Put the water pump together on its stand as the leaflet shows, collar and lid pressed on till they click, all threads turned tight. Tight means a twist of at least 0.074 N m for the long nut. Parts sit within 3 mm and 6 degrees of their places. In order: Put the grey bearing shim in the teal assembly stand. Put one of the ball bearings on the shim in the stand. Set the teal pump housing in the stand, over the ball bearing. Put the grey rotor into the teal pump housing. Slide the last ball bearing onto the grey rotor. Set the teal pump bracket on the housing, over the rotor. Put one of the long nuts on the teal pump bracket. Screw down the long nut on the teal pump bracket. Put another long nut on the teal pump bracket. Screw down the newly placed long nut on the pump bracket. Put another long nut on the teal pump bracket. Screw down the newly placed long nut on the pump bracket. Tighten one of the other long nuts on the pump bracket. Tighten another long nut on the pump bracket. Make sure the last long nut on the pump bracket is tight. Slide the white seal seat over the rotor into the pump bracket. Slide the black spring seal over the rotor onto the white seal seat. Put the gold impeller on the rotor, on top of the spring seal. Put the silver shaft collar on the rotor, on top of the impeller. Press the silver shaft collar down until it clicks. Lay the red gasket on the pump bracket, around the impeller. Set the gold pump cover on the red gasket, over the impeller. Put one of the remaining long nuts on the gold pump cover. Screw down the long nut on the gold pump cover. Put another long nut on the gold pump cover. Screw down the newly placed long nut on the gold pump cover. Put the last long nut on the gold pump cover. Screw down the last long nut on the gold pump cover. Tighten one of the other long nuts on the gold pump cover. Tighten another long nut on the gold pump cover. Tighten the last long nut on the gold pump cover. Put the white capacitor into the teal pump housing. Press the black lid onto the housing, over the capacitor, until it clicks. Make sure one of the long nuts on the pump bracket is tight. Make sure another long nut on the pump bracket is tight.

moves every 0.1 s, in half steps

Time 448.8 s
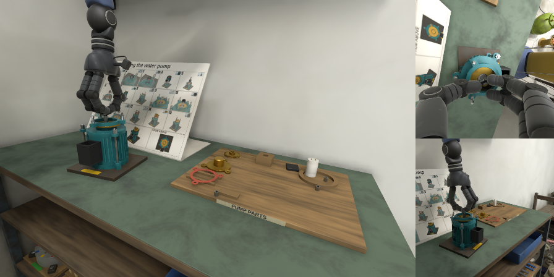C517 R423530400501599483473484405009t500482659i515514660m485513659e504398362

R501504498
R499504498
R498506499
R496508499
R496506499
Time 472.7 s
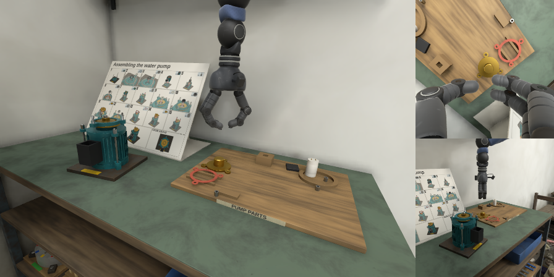C517 R518538402499600499403499475022t500477659i515522660m485522660e553404312

R627526502502538499500e514520473
R625532500501538498500e508522481
R625530501501538496500e503524488
R625534500501538496500e501534496
R627532502501538498500e494534505
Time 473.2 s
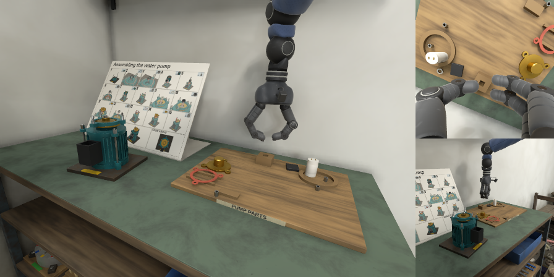C517 R553547403499600499401500511022t500477659i515522660m485522660e556409307

R625534501501538498500e488534513
R622538503503538497500
R615546501501536496500
R586550498501528498500
R554546501501518496500
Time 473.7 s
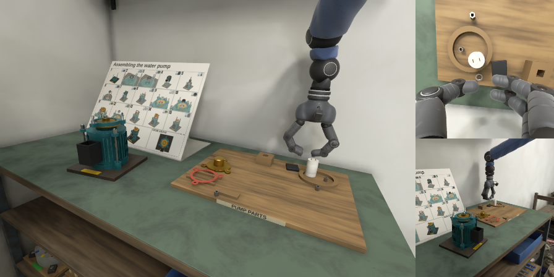C517 R585559403499600499410499543022t500477659i515522660m485522660e552420312

R525528501501508496500
hold
hold
hold
hold
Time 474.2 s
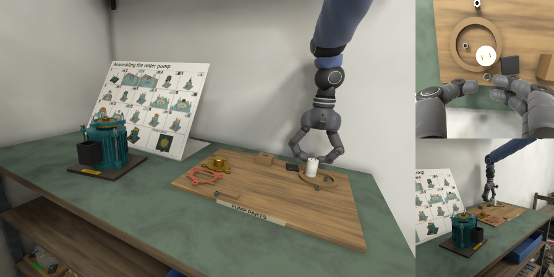C517 R588563403500600500411500546022t500477659i515522660m485522660e551423314

hold
R493516494500496500500
R489532488500492500500
R490530491
R495516496
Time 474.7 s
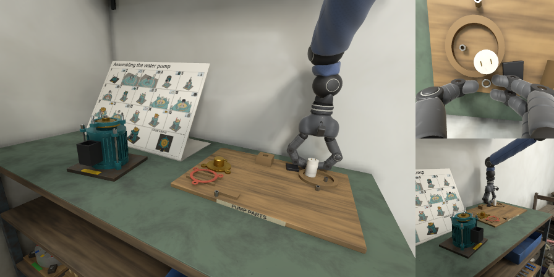C517 R587568402500600499410500543022t500477659i515521660m485522660e550426314

R497508497
Rt500503500i500497501m500496500
R497506497501500498500t500504499m500495500
Ri500497502m500495500
Rt500504500i500497502m500495500
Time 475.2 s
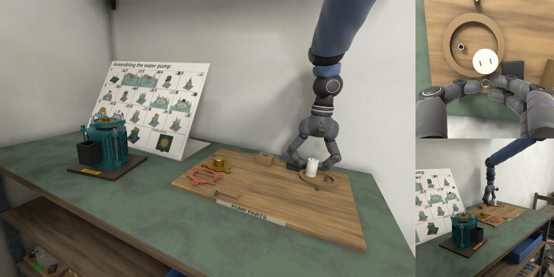C517 R587568402499600500410499543014t500481658i515518659m485517660e550427314

Ri500497501m500495500
Rt500503500i500497501m500495500
Rt500504500i500497501m500495500
Rt500504500i500497501m500495500
Rt500499500i500502501m500498500
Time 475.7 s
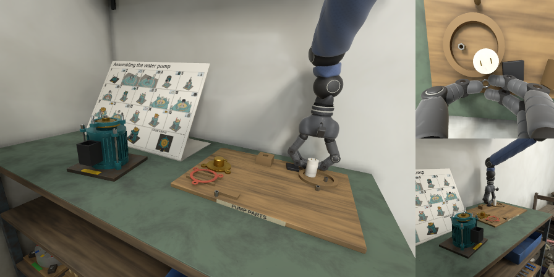C517 R587569402499600500410499543005t500485659i515515659m485510660e550427314

Rt500500498i500499500m500500499
Rt500502498m500500499
Ri500498500m500499499
Rt500503499
R497502495
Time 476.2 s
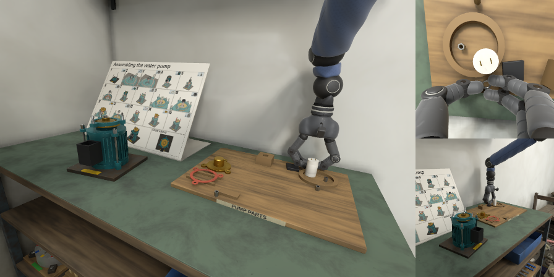C517 R587569402499600500410499543003t500486657i515515659m485509659e550427314

R497498495
R497494497
R497490497t500501500m500499500
R497482497i500497500
R497474497i500498500
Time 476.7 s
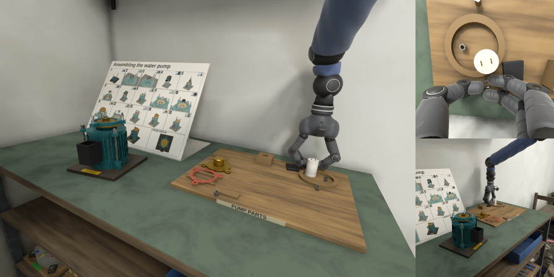C517 R587567402500600500410500543001t500487657i515514659m485508659e551426313

R497468497t500501500i500499500
R496468499t500502501i500498501m500499501e496488507
R496478499t500504501i500496501
R496490499i500496501
Ri500495500
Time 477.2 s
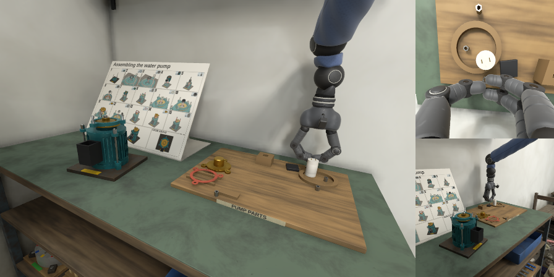C517 R587562402500600500410500543000t500491658i515510660m485507660e552422312

Rt500501499i500499499m500498499
Rt500502499i500499499m500497499
Ri500499499
hold
R499498502t500498500i500502500m500502500
R503500505t500491501i500509501m500509501
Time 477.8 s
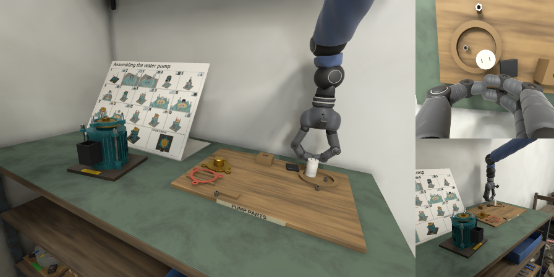C517 R587562402500600500410500543000t500492658i515508659m485506660e552422312

R501500504t500486502i500513500m500515500
Rt500488500i500511500m500513500
hold
hold
Rt500499500
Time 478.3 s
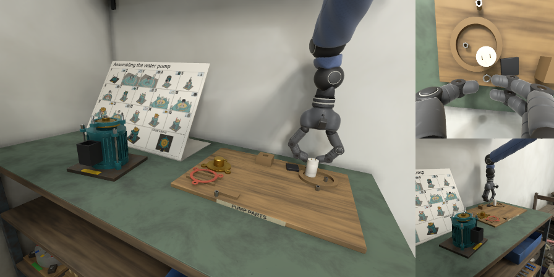C517 R588563403500600500410500543021t500477658i515521660m485521660e551423313

hold
R497504497500494500500
R493522496500478500500
R491532495500474500500
R493528496500486500500
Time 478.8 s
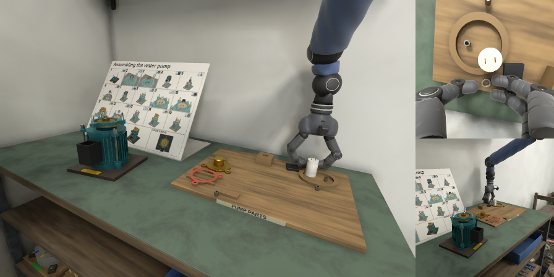C517 R587568403500600500405500531022t500477658i515521659m485521660e550425315

R494516498
R497508497i500501502
R497506497501500498500i500502503
Ri500503504
Ri500504504
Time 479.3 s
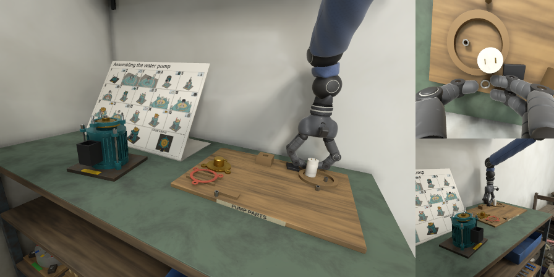C517 R587569403499600500405499530021t500477658i515519658m485521660e549426316

R499506496i500505505
R501504496i500505505
R501504496t500505500i500499503m500495500
Ri500497501
Rt500505500m500495500
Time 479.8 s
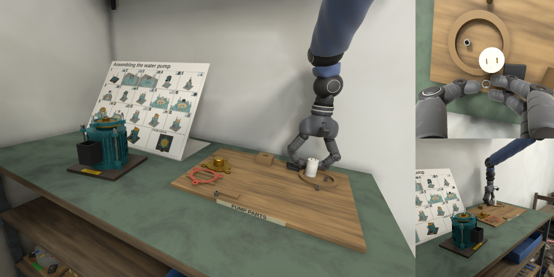C517 R587568403498600500405498530014t500481658i515519659m485517660e549426316

Rt500504500i500496501m500495500
Rm500495500
R499504496t500503500i500497501m500495500
Rt500503500i500497501m500495500
Rt500504500i500497501m500495500
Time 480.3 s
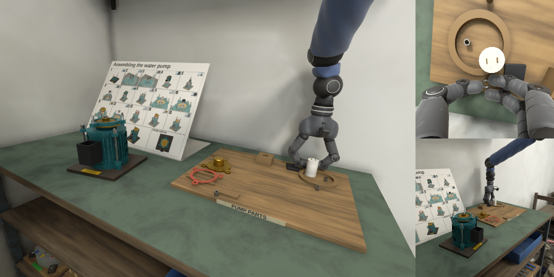C517 R587569403499600500405499530005t500485659i515516659m485510660e549426316

Rt500499500i500501501m500500499
Rt500501498i500499500m500500499
hold
Rt500502499m500499500
hold
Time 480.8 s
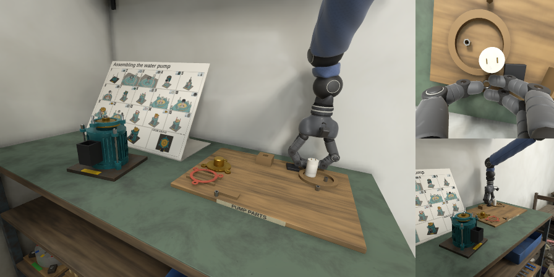C517 R587569403499600500405499530003t500487657i515516659m485509659e549426316

hold
R499500496
R499498498i500498501
Ri500498500
R497496497t500501500m500499500
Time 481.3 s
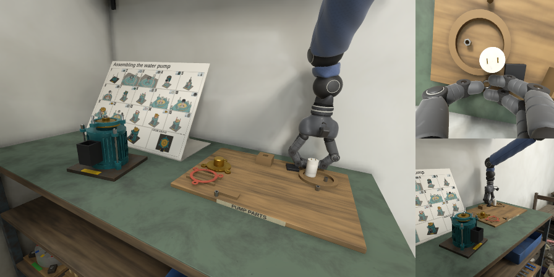C517 R587569403499600500405499530003t500487658i515516659m485509659e549426315

hold
Rt500502499i500498500
R496494499m500499500
R496492499
R496492499
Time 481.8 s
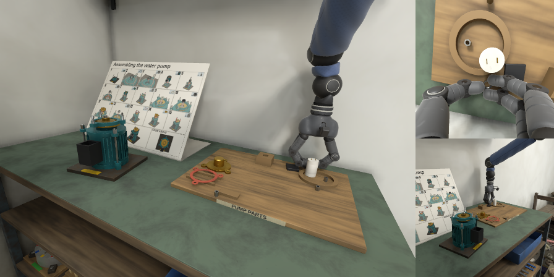C517 R587568403500600500405500530000t500488657i515514659m485507659e550425315

R499488498t500501500
R499484498i500499500m500499500
R497480497t500503502i500496501m500499501
R497474497
R497472497i500496501
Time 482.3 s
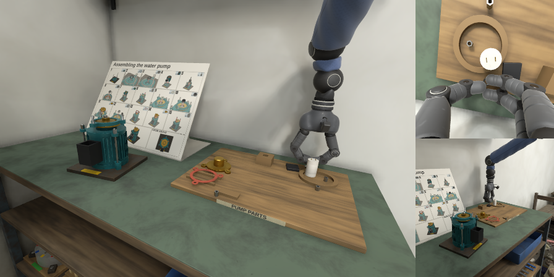C517 R587564403500600500405500530000t500491659i515511660m485507660e551423313

R499478498t500499500i500499500
R499490498t500502499i500499499m500498499
Rt500503498i500498499m500497499
Ri500498499
Rm500498499
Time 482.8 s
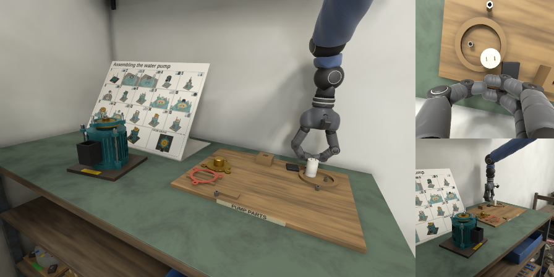C517 R587563403500600500405500531000t500492658i515508659m485506660e551422313

R498494501t500500499i500500499m500500499
R500494508t500494500i500505500m500506500
R501496511t500488502i500510501m500512501
Rt500488501i500511501m500513501
hold
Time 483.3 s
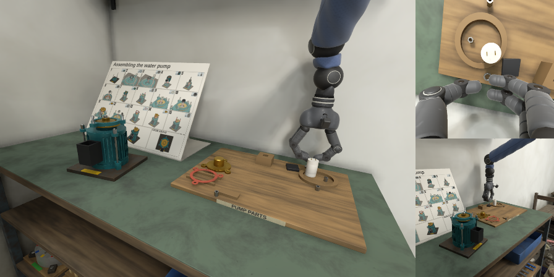C517 R588563405500600500405500531014t500481659i515518660m485517660e550423315

hold
hold
Rt500499500
R496496499500504500500t500498500i500502500m500502500
R496498499500524500500
R495502496500544500500i500501500
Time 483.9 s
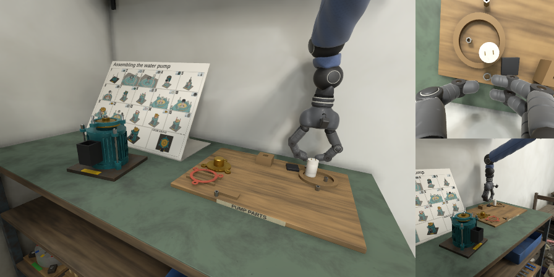C517 R588562405500600500406500534020t500478658i515521660m485521660e550423315

R495504494501556498500
R495506494501556498500
R495514496500546500500
R495524496500532500500
R495522496500516500500
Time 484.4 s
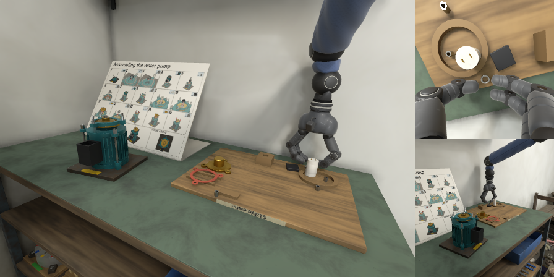C517 R587567405500600500432500574021t500477658i515521660m485522660e549429314

R497514497
R496504499
hold
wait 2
R499498498
Rt500505500i500496500m500496500
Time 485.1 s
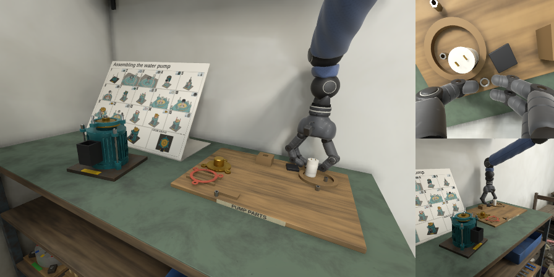C517 R587569404500600500434500575021t500477658i515521660m485521660e548431315

R499498496i500495500m500495500
Rt500505500m500495500
Rt500503500i500495500m500495500
Rt500503500m500495500
Rt500498500i500501500m500495500
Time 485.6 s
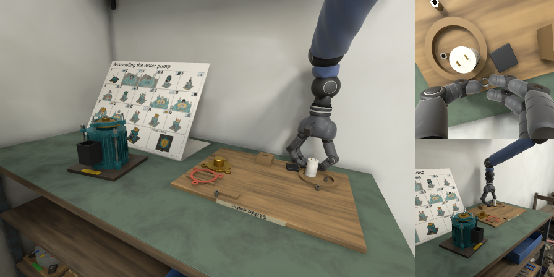C517 R587569404500600500434500575010t500483659i515517660m485514660e548431315

Rm500495500
Rm500495500
Rt500500501m500501500
Rt500503500i500499500m500500499
Rt500504499i500498500m500500499
hold
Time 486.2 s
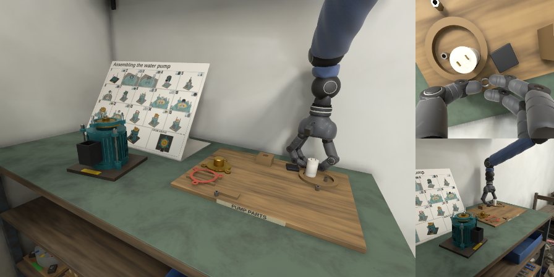C517 R588569404500600500434500575007t500483658i515517659m485510659e548431315

Ri500497500m500499500
R496494499i500497499m500499500
R496492499m500499500
R496490499
R497484497t500501499
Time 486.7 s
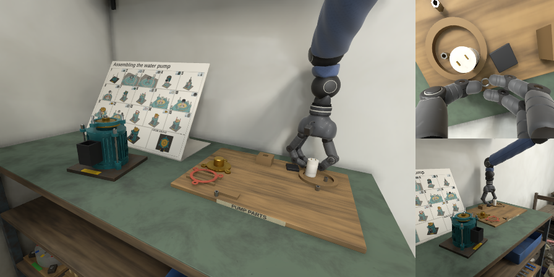C517 R587569404500600500434500575007t500483658i515517660m485509659e549431315

R497480497
R497478497
R496484499
hold
hold
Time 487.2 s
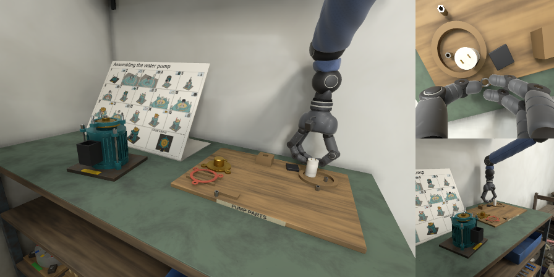C517 R587565404500600500434500575007t500483658i515517660m485508659e550429314

hold
R480472496e502486501
R460448494
R435430495
R412430495
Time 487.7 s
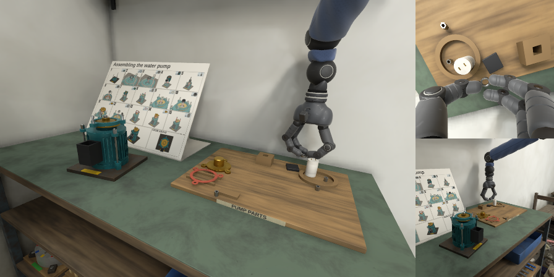C517 R580557404500600500434500575007t500483658i515517660m485508659e554422308

R392440497t500502500
R380456496e505486497
R375464499t500503499i500497499e499486502
R374464496i500496498m500499500e497490510
R374464496e494494513
